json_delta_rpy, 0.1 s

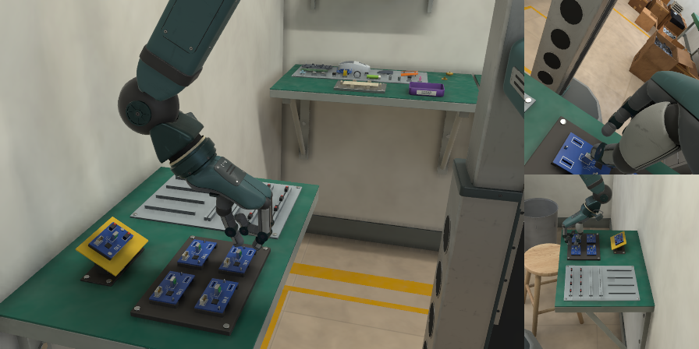R 80 -428 47, -13 2 -99, 8 100 1, 4, tips 15 33 124, 15 61 126, 7 43 74. Base. Camera 670 -259 427, -88 -22 -41, -24 97 0

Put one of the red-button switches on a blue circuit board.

{"base": {"forward": -25.2, "left": 0.0, "turn_left": -0.1}}
